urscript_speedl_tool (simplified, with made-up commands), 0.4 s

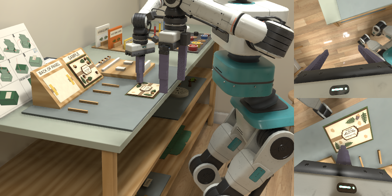R -21 589 1756, 0 100 0, -75 0 -66, 0. L 87 419 1230, 0 100 0, 44 0 90, 126. Base. Camera 626, 1 36 93, 100 -2 0

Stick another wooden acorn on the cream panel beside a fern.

right: speedl(in_tool([0.000, 0.000, 0.018, 0.00, 0.00, 0.00]), a=5)
right: rq_move(255)
left: speedl(in_tool([0.000, 0.000, 0.000, 0.00, 0.00, 0.00]), a=5)
left: rq_move(4)
set_base([0.000, 0.000, 0.000])
